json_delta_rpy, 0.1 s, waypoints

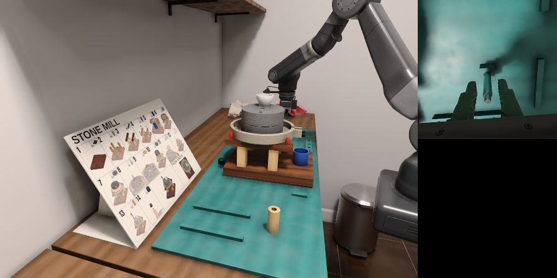R 553 -268 893, 0 0 -100, 25 -97 0, 29. Camera 206 862 1258, 52 -78 -35, -84 -55 -2

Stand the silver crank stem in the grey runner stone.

{"arm": {"position": {"x": 0.0, "y": 0.0, "z": -0.5}, "rotation": {"roll": 0.1, "pitch": -0.5, "yaw": -0.5}, "grip": 0.00}}
